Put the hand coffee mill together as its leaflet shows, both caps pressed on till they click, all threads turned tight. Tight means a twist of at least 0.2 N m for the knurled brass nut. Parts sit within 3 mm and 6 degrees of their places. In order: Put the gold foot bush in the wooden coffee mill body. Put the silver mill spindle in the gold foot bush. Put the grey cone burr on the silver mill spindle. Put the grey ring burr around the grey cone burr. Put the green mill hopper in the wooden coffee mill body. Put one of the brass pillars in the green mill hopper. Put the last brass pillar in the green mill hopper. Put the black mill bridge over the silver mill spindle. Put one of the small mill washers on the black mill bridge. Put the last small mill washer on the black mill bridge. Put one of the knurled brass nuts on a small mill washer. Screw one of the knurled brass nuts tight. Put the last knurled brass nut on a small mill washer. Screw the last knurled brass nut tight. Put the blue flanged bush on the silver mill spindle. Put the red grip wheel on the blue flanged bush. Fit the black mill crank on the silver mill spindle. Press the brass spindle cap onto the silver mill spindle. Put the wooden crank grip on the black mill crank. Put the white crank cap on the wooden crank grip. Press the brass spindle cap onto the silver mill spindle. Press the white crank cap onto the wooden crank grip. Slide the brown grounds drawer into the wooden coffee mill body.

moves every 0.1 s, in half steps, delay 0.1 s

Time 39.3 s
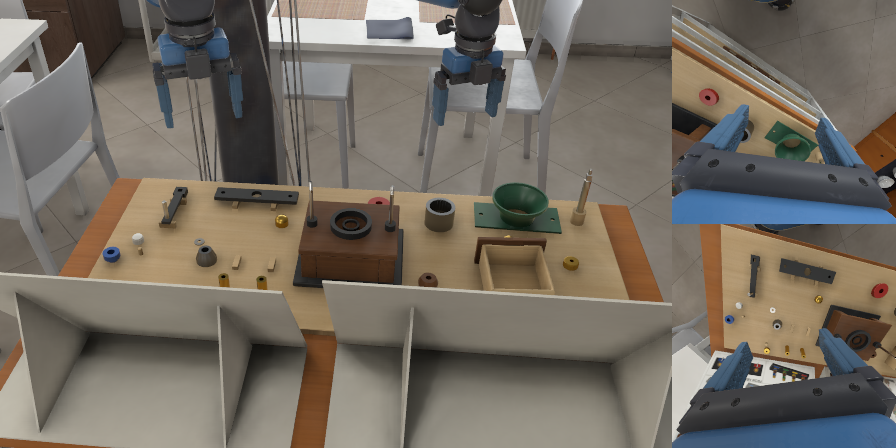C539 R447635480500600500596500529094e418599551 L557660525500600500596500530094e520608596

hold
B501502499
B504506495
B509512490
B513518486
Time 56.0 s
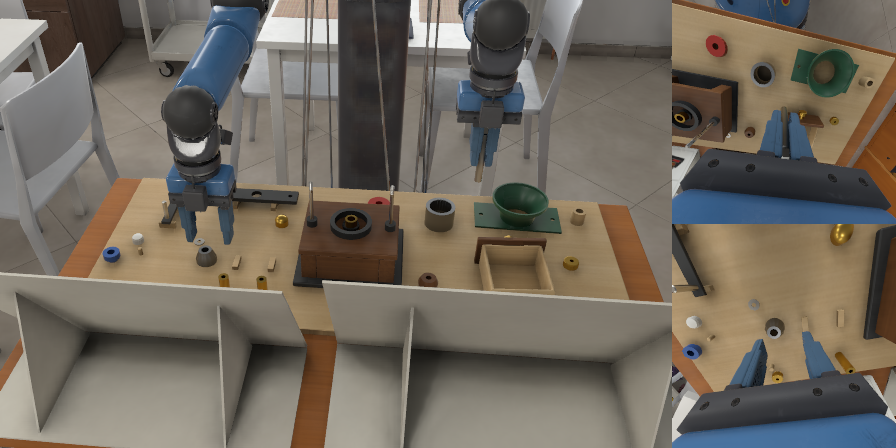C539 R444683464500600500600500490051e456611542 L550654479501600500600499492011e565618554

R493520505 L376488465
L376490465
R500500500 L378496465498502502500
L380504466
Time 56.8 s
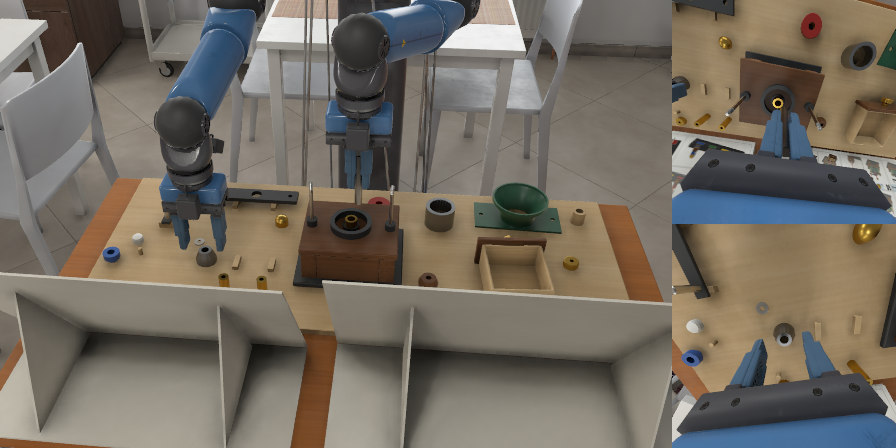C539 R443686465501600500600499491051e455611543 L506657466500600500600500491011e547609535

L496526499
hold
hold
hold
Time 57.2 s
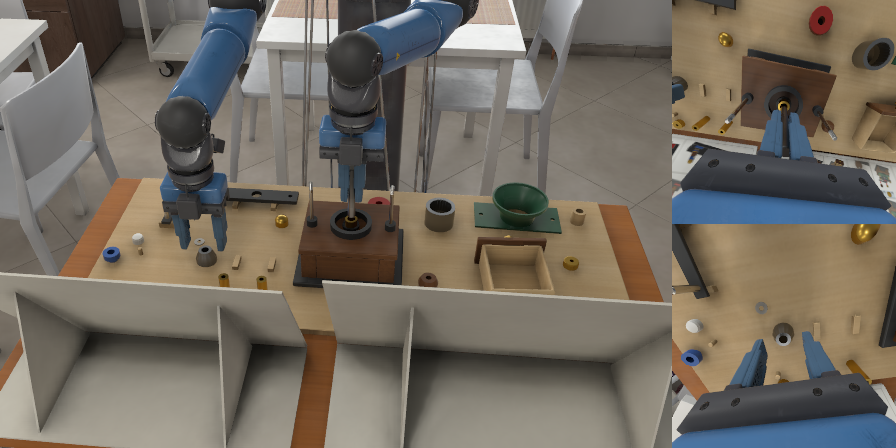C539 R443686465500600500600500491051e455611542 L505662466500600500600500491011e546609534

hold
hold
L500500500
L500502502
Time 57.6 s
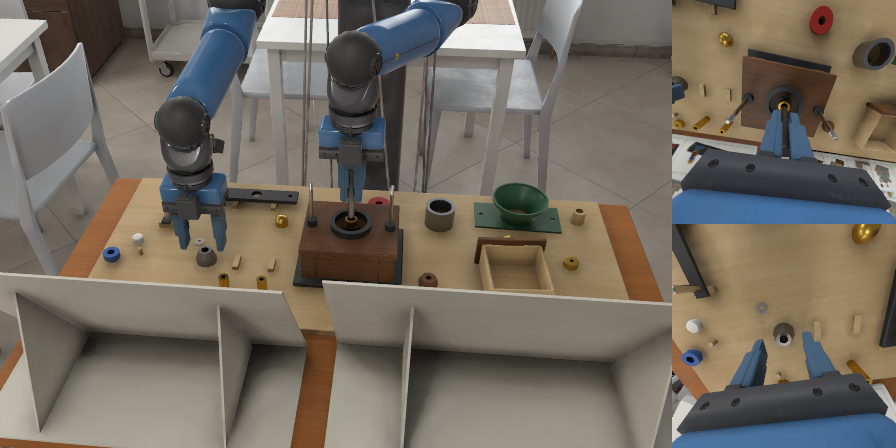C539 R443686465501600500600499491051e455611542 L504662466500600500600500491011e546609534

L500504502502502498500
L498508502
L498508500500500500500
L500510500
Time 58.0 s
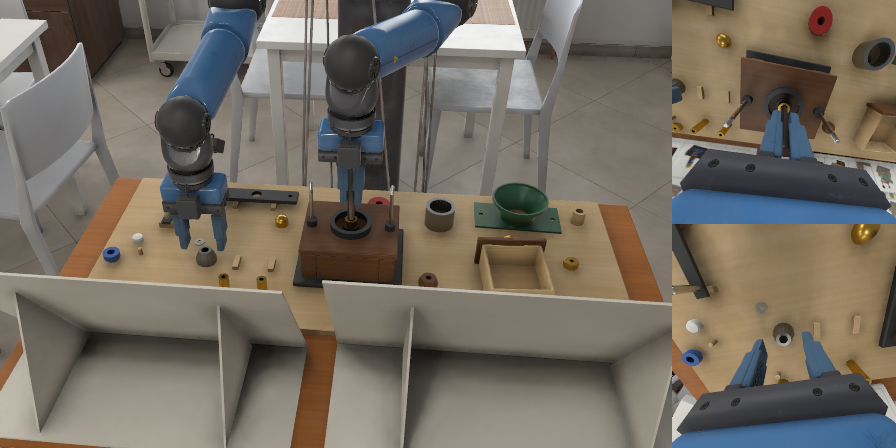C539 R443686465500600500600500491051e455611542 L504663466501600501600499490011e545608534

hold
hold
hold
hold
hold
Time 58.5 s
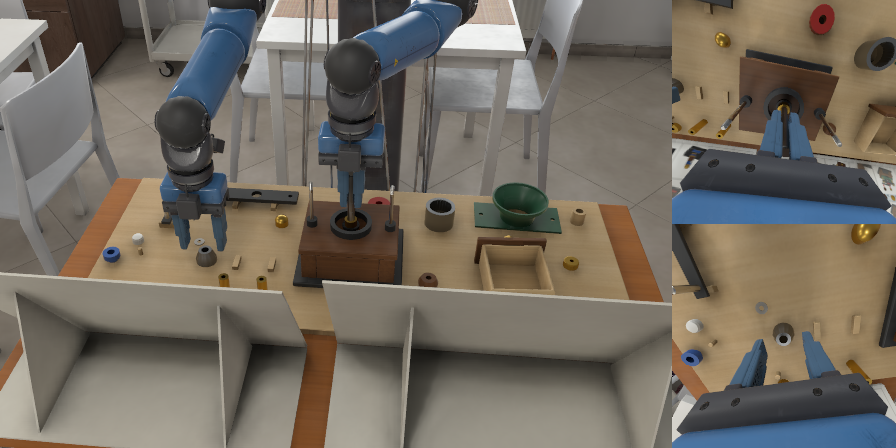C539 R443686465501600500600499491051e455611542 L504665466500600501600500491011e545609534

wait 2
R500520502500500502500 L498504502
R501540504 L498510502
R501542504 L500514502
R500532500498500500460 L500512502500500500520
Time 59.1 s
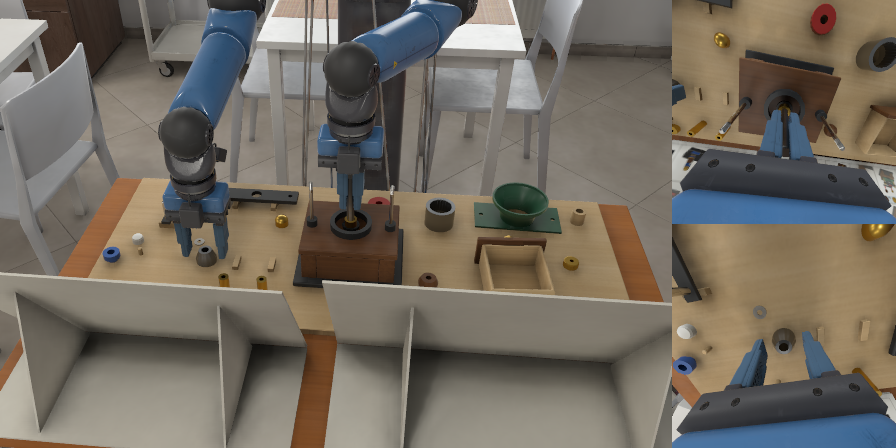C539 R443692465500600501600500491051e455611541 L504666466500600501600500491011e545609534

R500518500498500500460 L500508500
R500506502500500500460 L500502500
hold
R498502500500500502461
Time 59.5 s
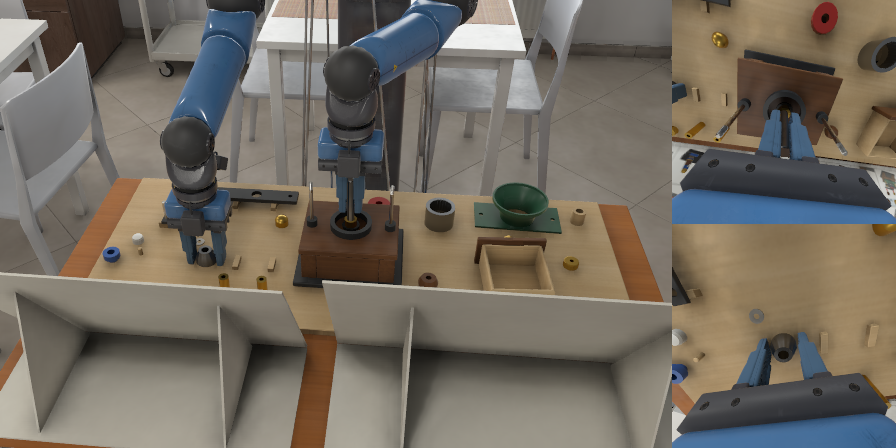C539 R443695465500600500600500491035e455610540 L504668466500600501600500491021e545609534

R500502500
R500498500 L500496500
R502476500 L500478500
R508448501 L500460502
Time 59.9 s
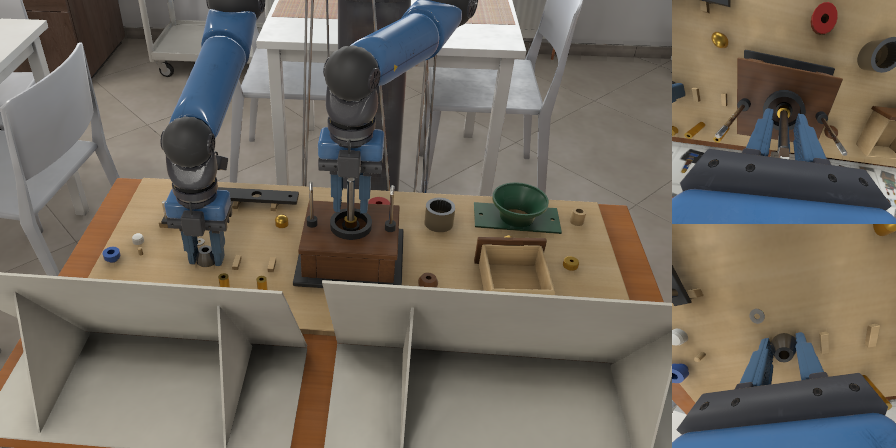C539 R443694465500600500600500491034e455610540 L504667466500600501600500491031e545609534

R529424503 L502456512498500500500
R550406505 L505466528
R566404507 L514482554496500501500
R576410507 L526498577494500501536
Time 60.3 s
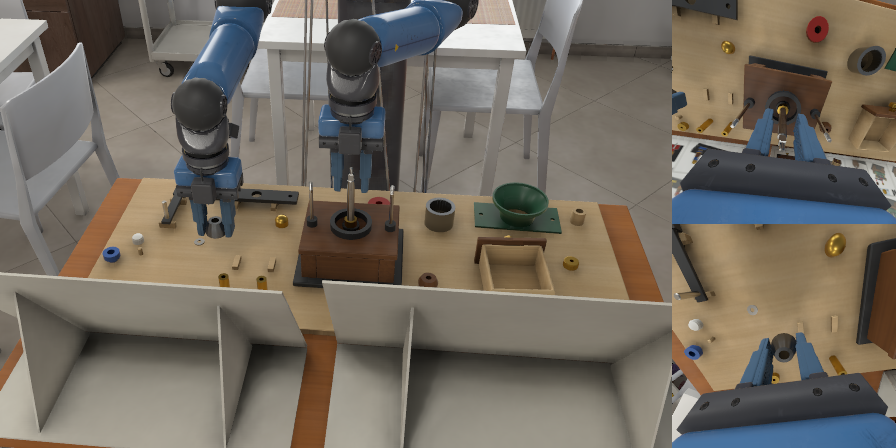C539 R451676466499600499600501491034e458613545 L505659470500600499600500491031e546610537

R584416505 L544516588492500501500
R590420502 L558528585492500499500
R596426501 L573536568490500500500
R600432501 L586540548488500502500
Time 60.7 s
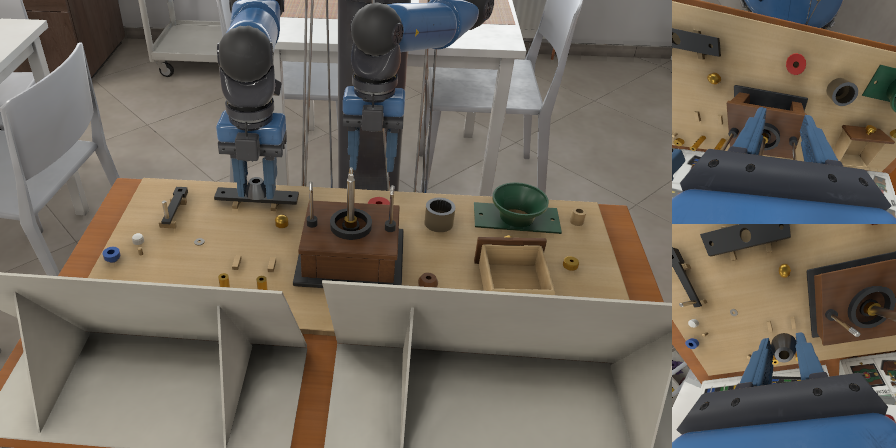C539 R470659467499600500600501491034e463613546 L515663489500600493600500490057e557618556

R604440500 L596544526488498502500
R605450498 L598546505488498500500
R603464496 L589548488490500500500
R592478494500500498500 L573546479490500500500
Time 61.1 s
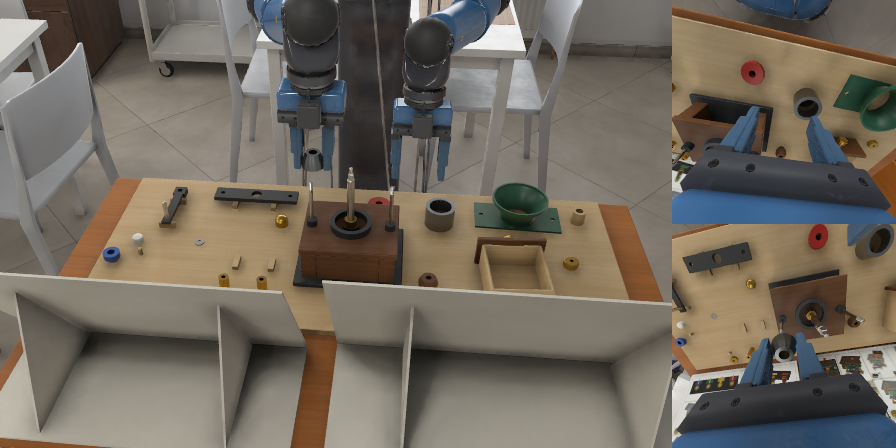C539 R493646467499600500600501491034e471611542 L536673493498599484600500491067e569620574

R562498495 L546542482
R530514497 L519534491
R510512498 L503518495498500498500
L500506500
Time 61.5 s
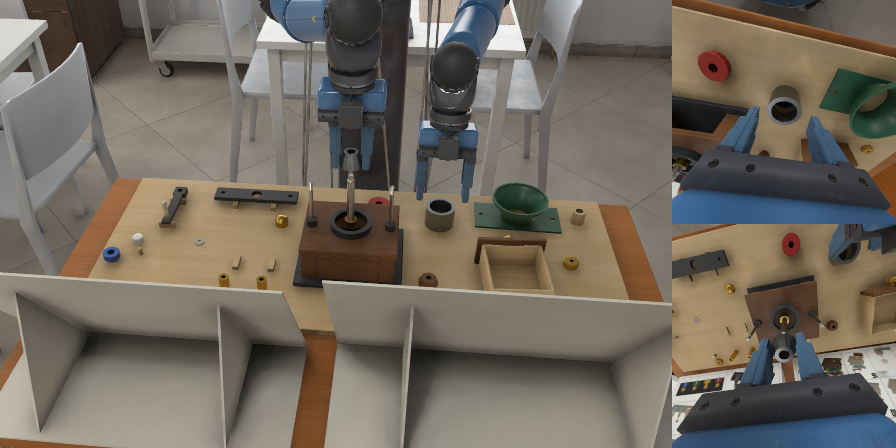C539 R504647466499600500600501491034e477608539 L545681490498598480600500491067e570620578

R500498502
hold
hold
hold
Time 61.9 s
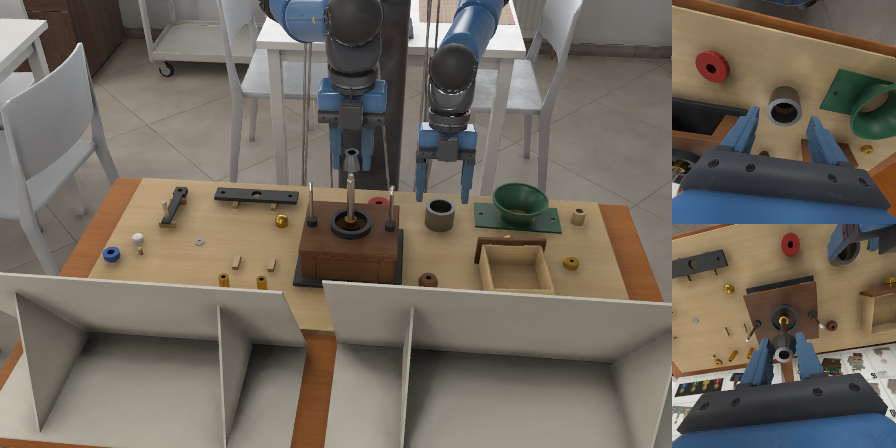C539 R504647466500600500600500491034e477608539 L545681490499598479600500491067e570620578

hold
R498502500502502500500
R498504500
R500506500
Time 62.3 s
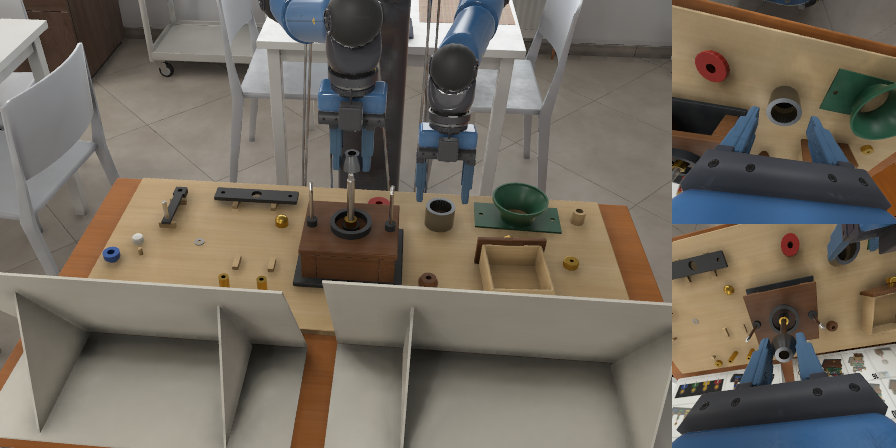C539 R504647466500600501600500490034e477608539 L545681490499598479600500491067e570620578

R500510500
R500512500
R500510500
R500508502
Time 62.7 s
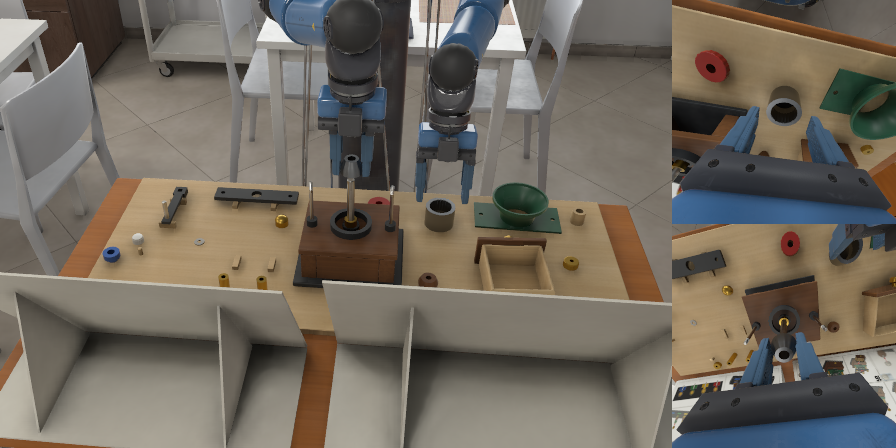C539 R504650466500600501600500490034e477608539 L545681490499598479600500491067e570620578

R500510502
R500508500
R500504500
hold
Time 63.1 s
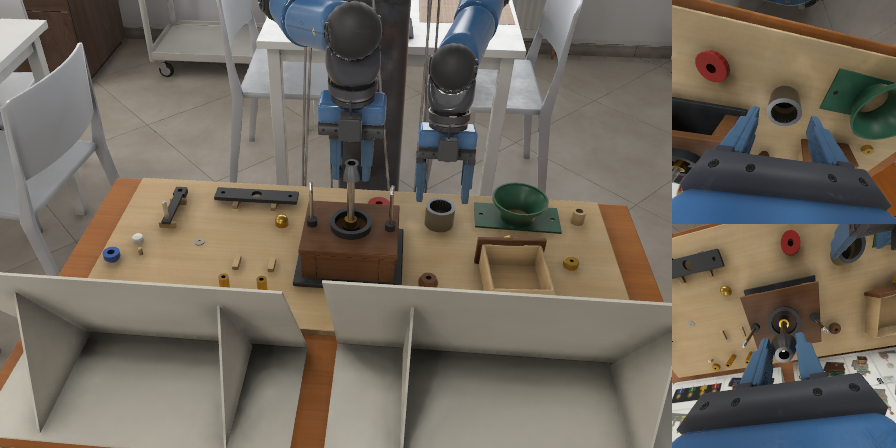C539 R504652466500600501600500490034e477608540 L545681490499598479600500491067e570620578

hold
R500510502 L500506500
R500520502 L500512500500500502500
R500530502 L500514500
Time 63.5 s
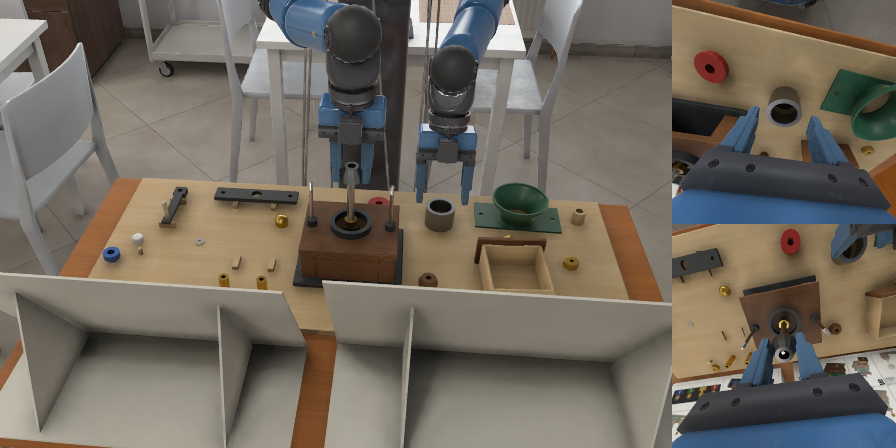C539 R504654466500600501600500490034e477608540 L545682490498598479600500491067e570620578

R500538500 L500514500
R500546500 L500510500
R500548500 L500508500
R500544502 L500508502
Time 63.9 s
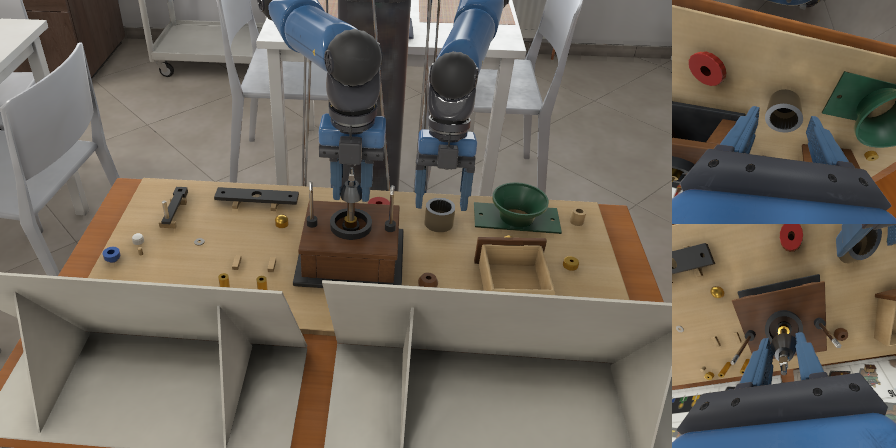C539 R505663466500600501600500490034e477609541 L545685490498598480600500491067e570620578

R500538502500500498510 L500508502500500500460
R500522500 L500504500500500500460
R500506500 L500500500500500500460
hold
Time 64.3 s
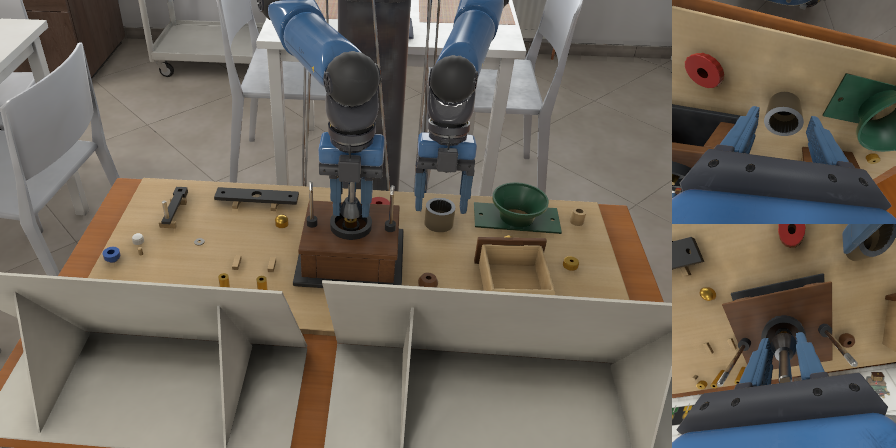C539 R505669466501600501600499490042e476609541 L545686490498598480600500491065e570620578

L500500500500500500460
L500500500500500500490
R500498500 L500494500500500500490
R500480500 L498472498500500500490
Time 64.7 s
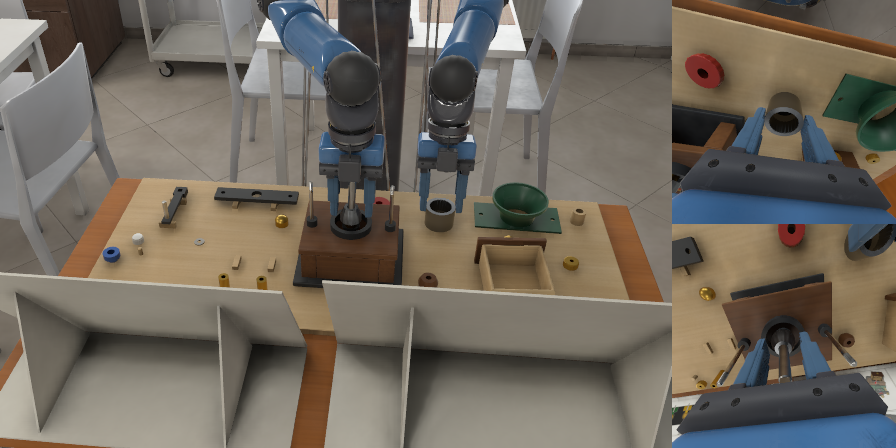C539 R505669466501600501600499490044e476609541 L545686490498598480600500491051e570620578

R500458498 L491444494
R499450492498498500500 L473416484
R495454481496496501500 L453400474
R481466459496494501500 L439396466
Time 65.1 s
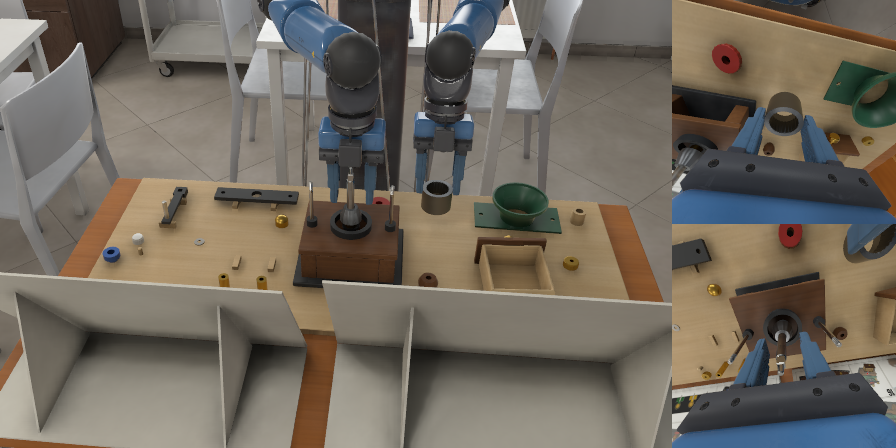C539 R504660464500600499600500492044e477608539 L539670487498598479600500491051e569620573

R461480442494492499487 L432400461
R432496437492490499500 L427404456
R411508443492488499500 L425408454
R399516457490488500500 L423412455
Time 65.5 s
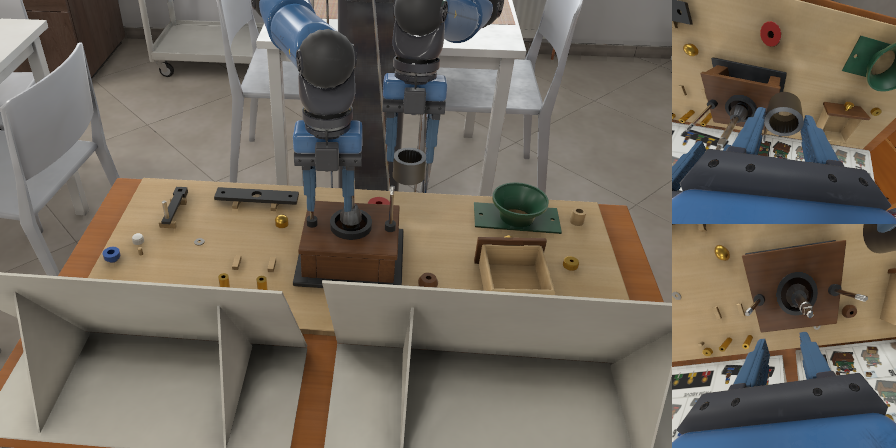C539 R493658452501600495600499498044e474606534 L526651479498598480600500491051e563619561

R393518470488488500500 L421416455
R391522481488488500500 L426432458498502500500
R390524487490488500500 L435456465
R391526493490488500500 L455496475
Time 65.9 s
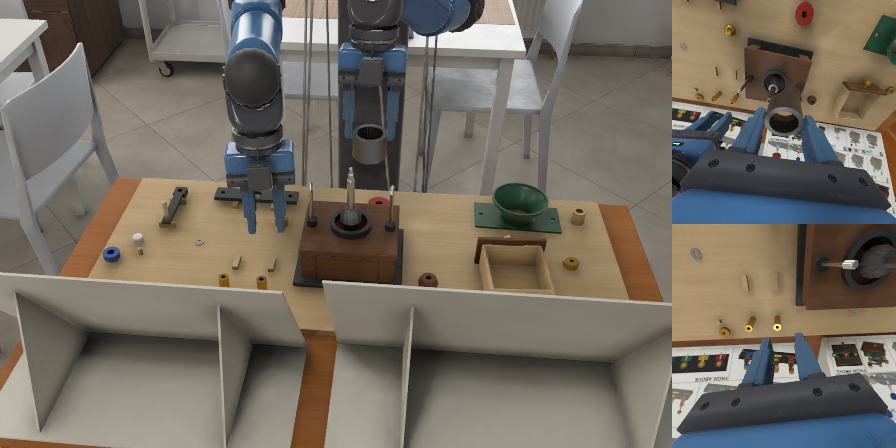C539 R470663446503599487600498508031e465606533 L509636469498598480600500491051e550614543

R394526496490490502500 L477530486
R407526500492492501500 L493556495
R421524502492492501500 L500568500
R448524503 L502572502
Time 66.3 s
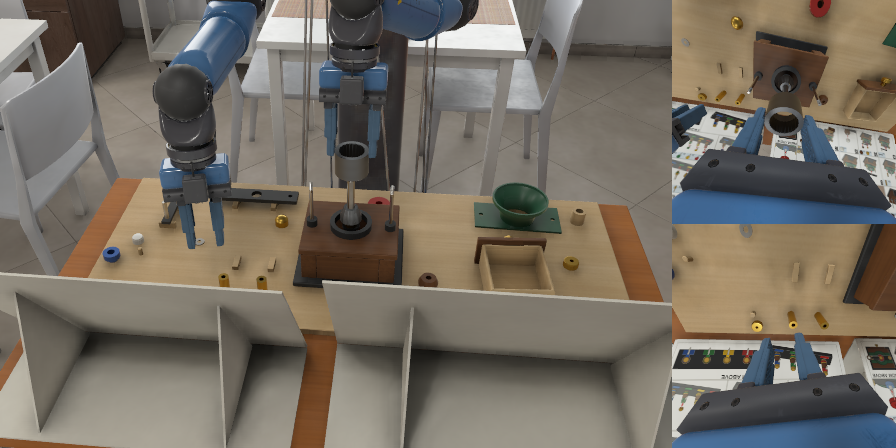C539 R447669445504598481599499516031e456607535 L504644466498598480600500491051e547612541

R474522503 L502572502
R492512501498500502500 L502564502
L500548502
R500500502 L500526502
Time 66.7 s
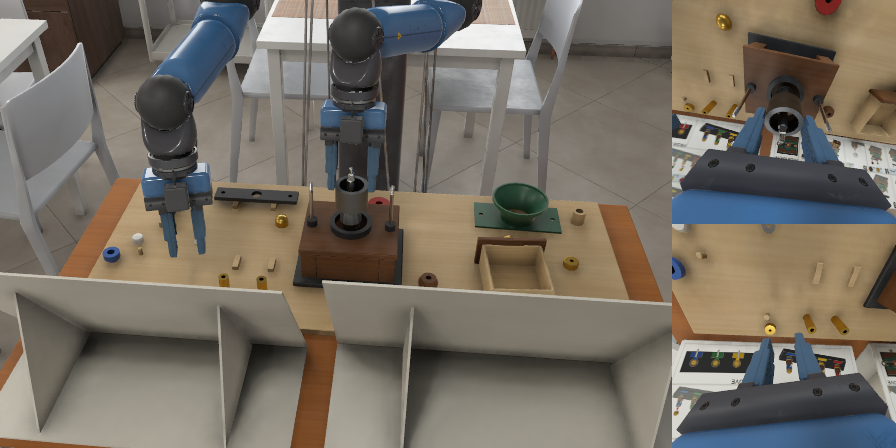C539 R442672445503598479599500517031e453608536 L505659466498598479600500491051e549613544

hold
hold
hold
L500498502
L500500502502500500500
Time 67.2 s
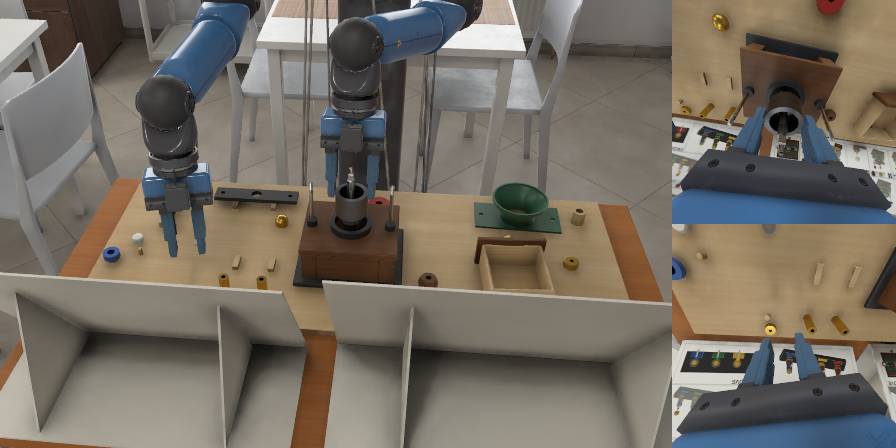C539 R442672445503598479599500517031e453608536 L504661466498598479600500491051e550614544

L500504502
L500506502502500500500
L500508502
R500498500 L500508500
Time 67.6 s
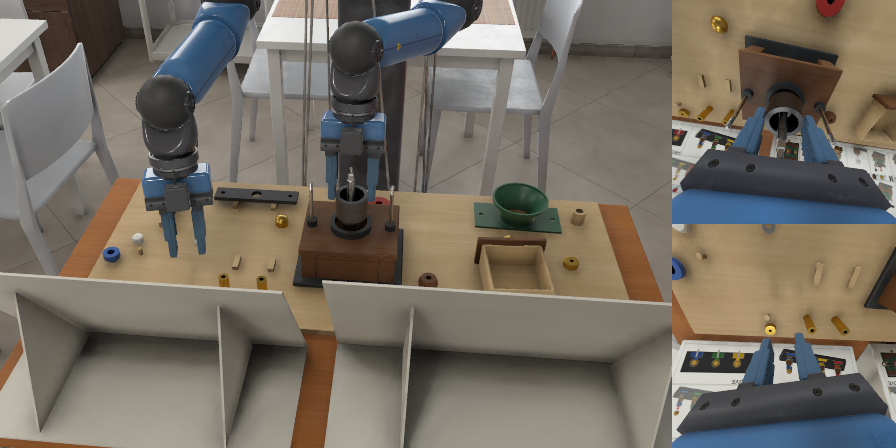C539 R442672445503598479599500517031e453608536 L505663466498598481600500491051e550614544

L500508502
L500508502
L500508502
L500506500
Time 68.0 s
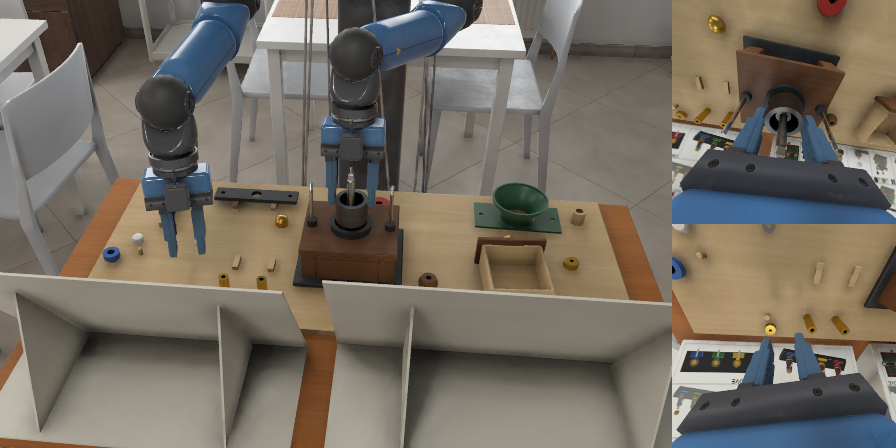C539 R442672445503598479599500517031e453608536 L505665466498598481600500491051e550614544

L500502500
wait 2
L500500502
hold
L500504502
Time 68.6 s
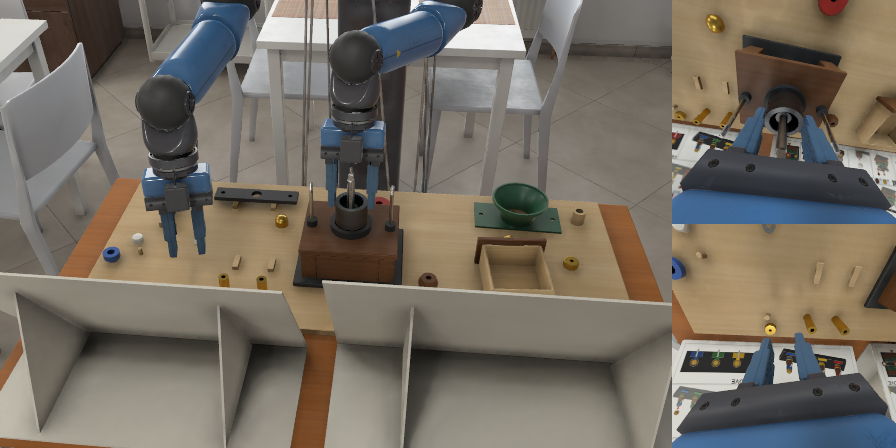C539 R442672445503598479599500517031e453608536 L505666466498598481600500491051e550614544

L498510502
L499514504
L500512502500500500511
L500506502
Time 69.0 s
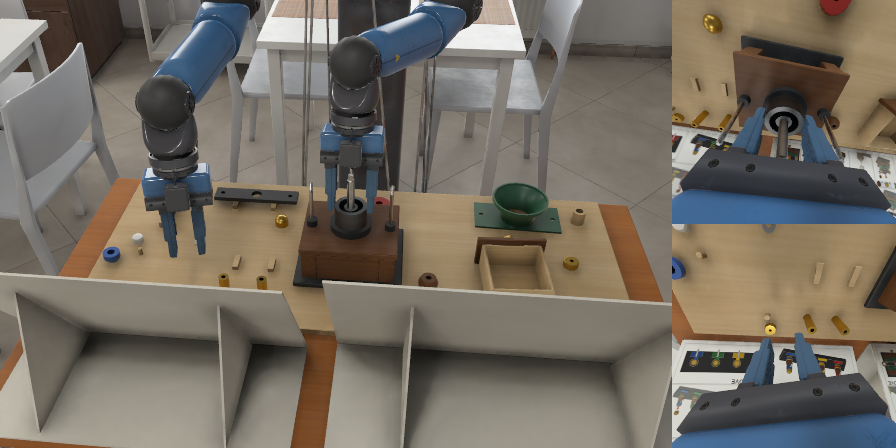C539 R442672445503598479599500517031e453608536 L504668466498598480600500491051e550614544

hold
hold
R502500500 L500498500
R514506500 L500486502500502500500
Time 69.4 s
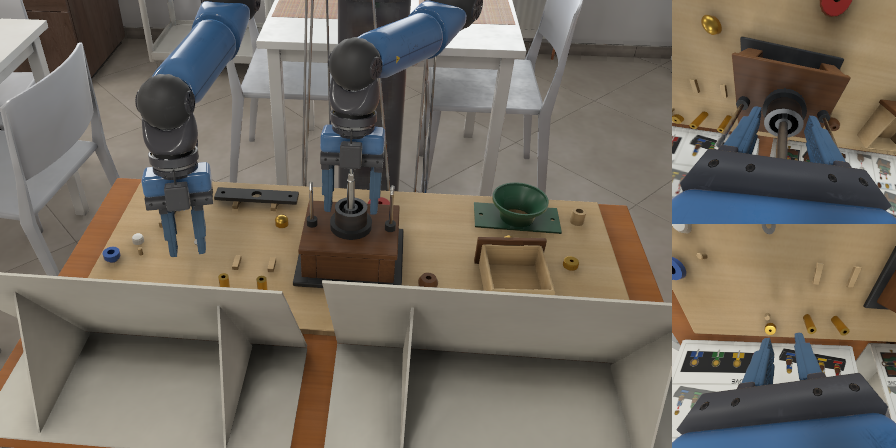C539 R442672445503598479599500517031e453608536 L504669467498598480600500491062e550614544

R528512499 L503472508500504500500
R544518496 L520476531502514498500
R556522494 L541486558503526495500
R546522496 L567498571505536493500
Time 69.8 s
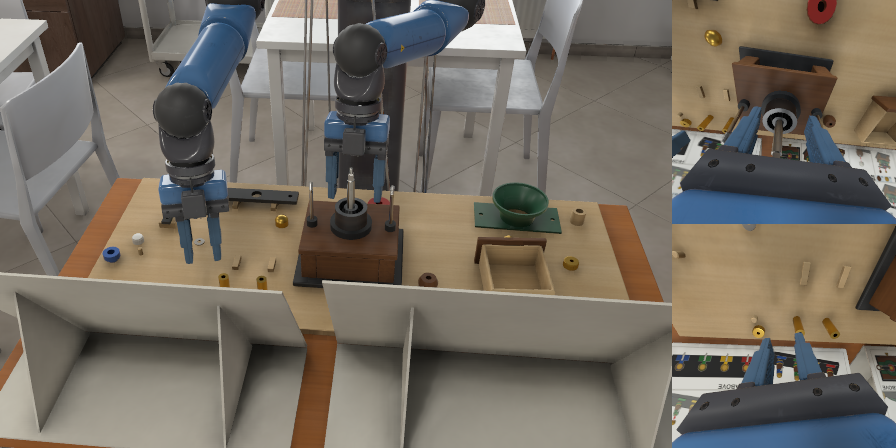C539 R449676444503598480599500517031e456608536 L507664471498598481598499483062e552615547

R526522499 L588506572505542491500
R510514500 L601510564505548491500
L607510554506552491525
L613512543506556491500
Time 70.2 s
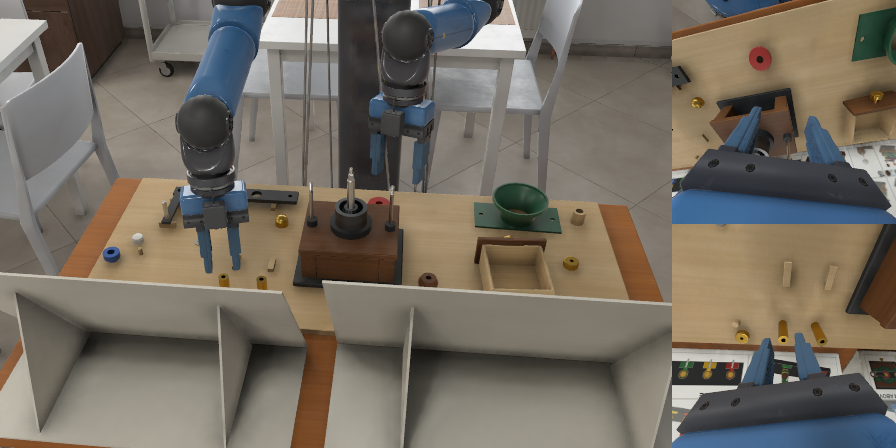C539 R455680444503598479599500517031e458607535 L527665486498599485587495451062e563620563

L618514534506558491500
R500500500 L618514526506560491500
L619512518506560491500
L622514511507560493500
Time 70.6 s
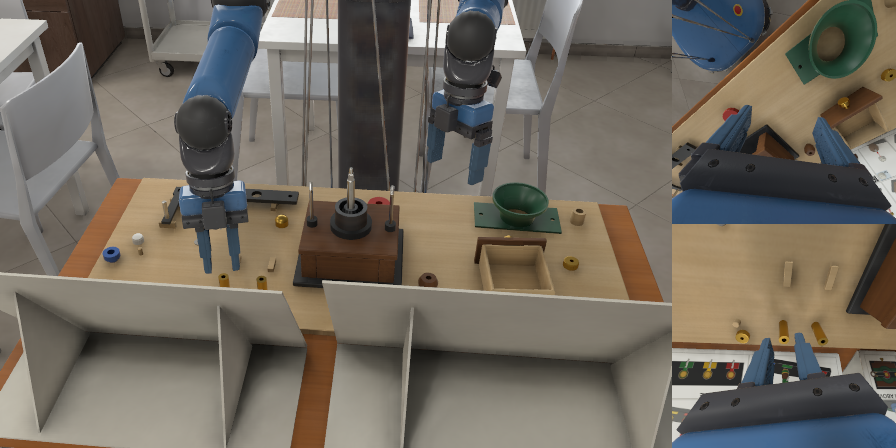C539 R454680444503598479599500517031e458607535 L556668493498600492552494415087e569620577

R500500500 L623516505507560495500
L622518501507558495500
L619520495507556495500
L606526491505548495500
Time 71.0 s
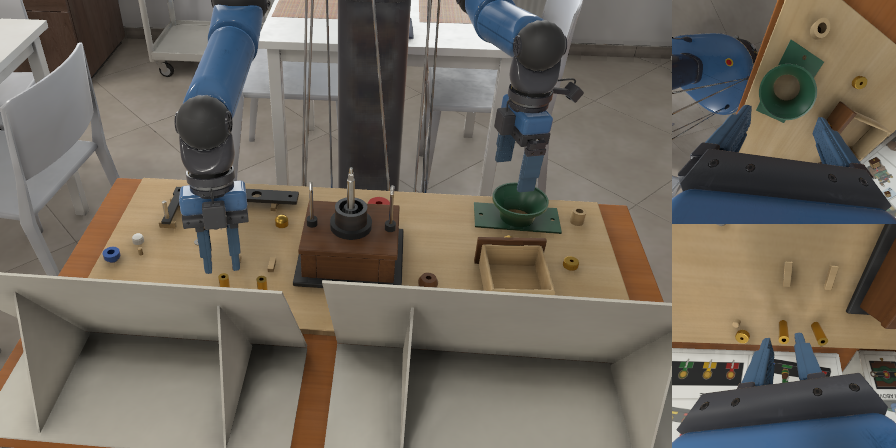C539 R454680444503598479599500517031e458607535 L579671494498600497515497401087e568620576

L590530490503538495500
L560534494503526495500
L528534495502514498500
L508524499
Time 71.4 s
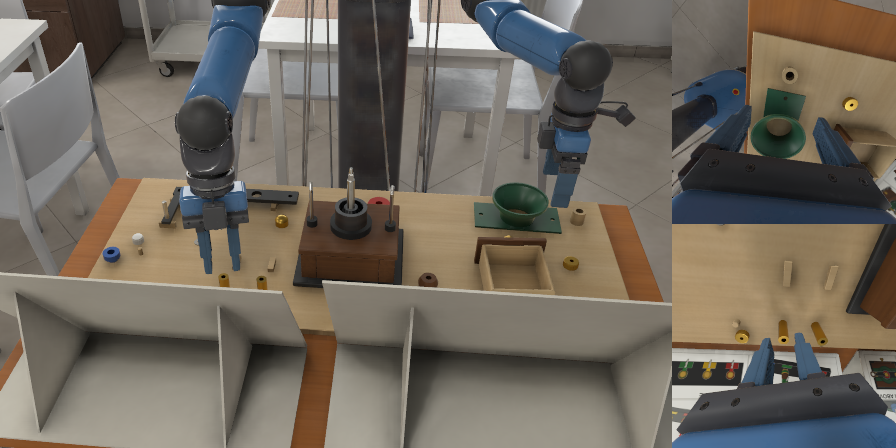C539 R455680444503598479599500517031e458607535 L595679493499600500489500401087e570620569

hold
hold
hold
L500518498500502498500
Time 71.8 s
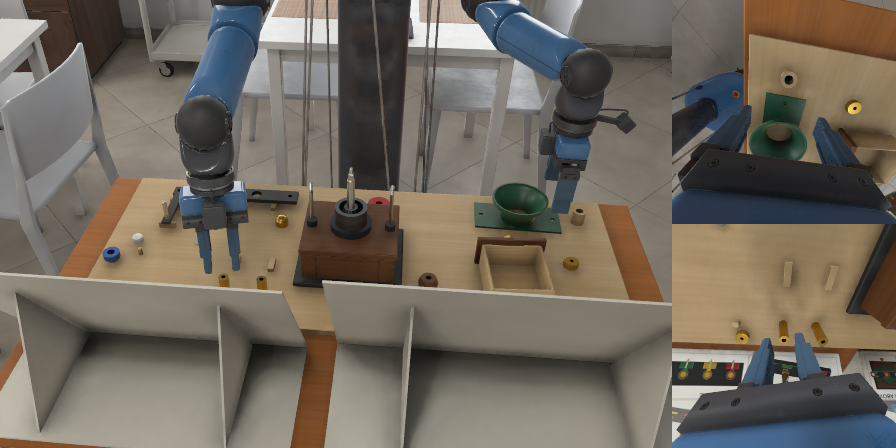C539 R454680444503598479599500517031e458607535 L595680493500600500488500401087e570620568

L497536496
L498548498
L500554500
L500546500
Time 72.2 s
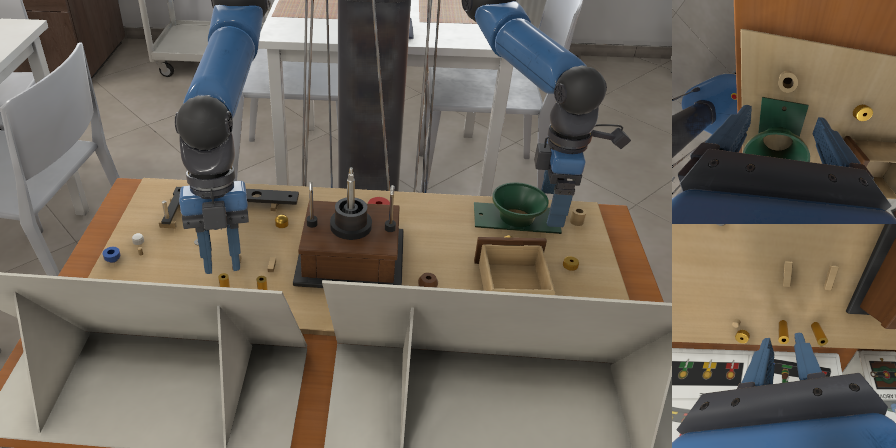C539 R454680444503598479599500517031e458607535 L595689492500600500487500401087e570620568

L500530500500500500460
L500514500500500500460
L500504502500500500460
hold
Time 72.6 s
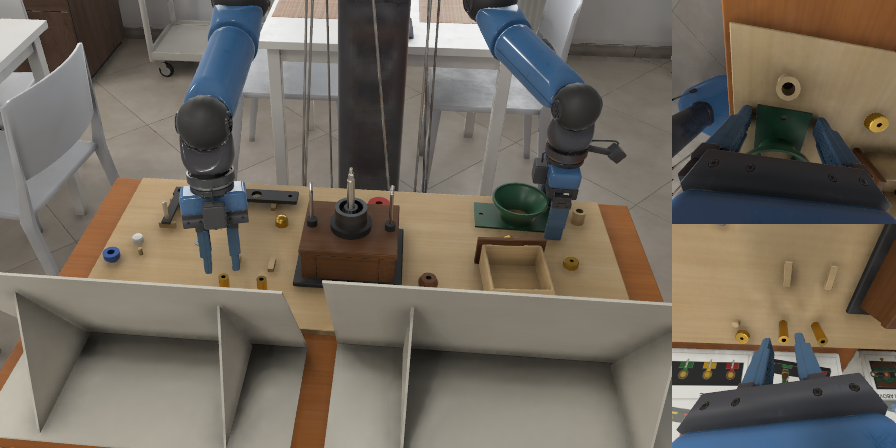C539 R454680444503598479599500517031e458607535 L595695492500600500487500401087e571620566

L500502502500500500460
L500502498500500500490
L500498498500500500490
L500476498498500500490
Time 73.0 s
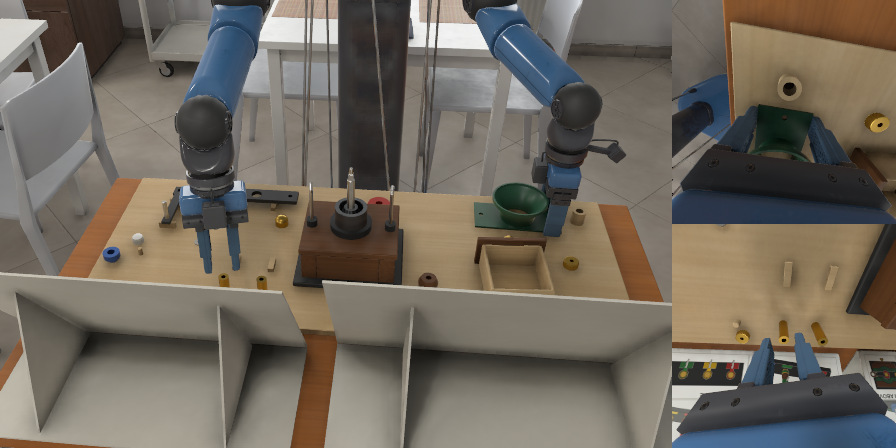C539 R454680444503598479599500517031e458607535 L595695492500600500487500401072e571620567

L495448495
L477426484494500501500
L456412471490500502500
L440412462490498502500
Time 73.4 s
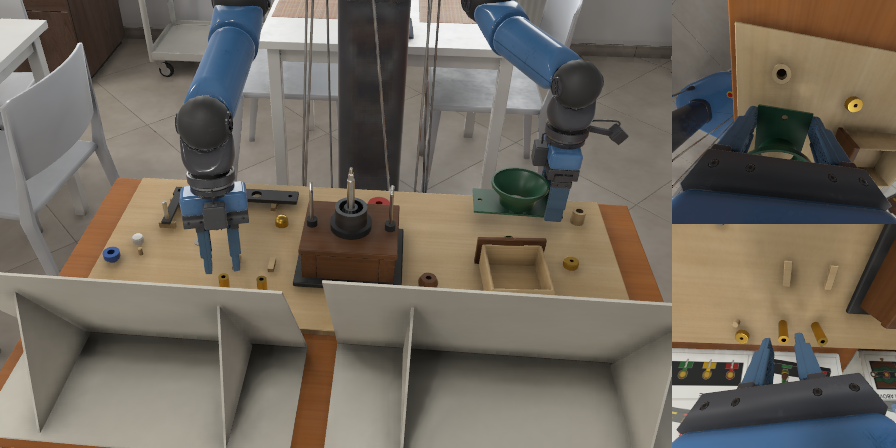C539 R455680444503598479599500517031e458607535 L591682489500600496487496401072e570620568

L429420456490498502500
L421430453490498504500
L414436452492498503500
L410440453492500503500
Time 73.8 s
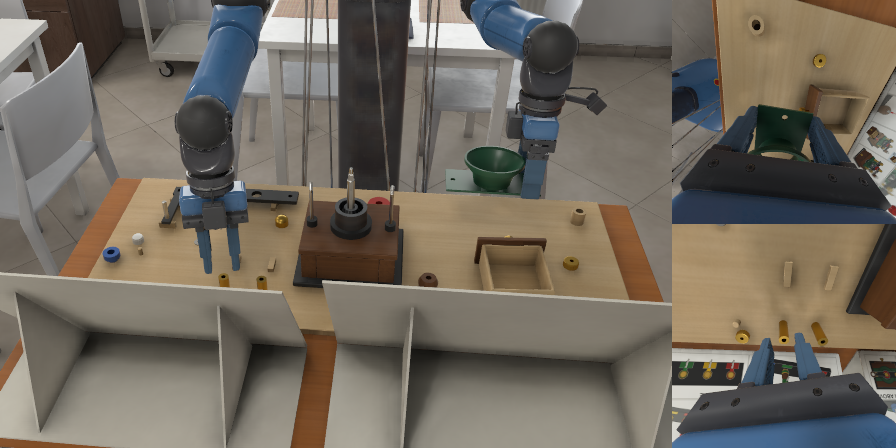C539 R454680444503598479599500517031e458607535 L575665480499599489489489401072e569620566

L409440455492500503500
L406444460
L402446462498498502500
L399450467
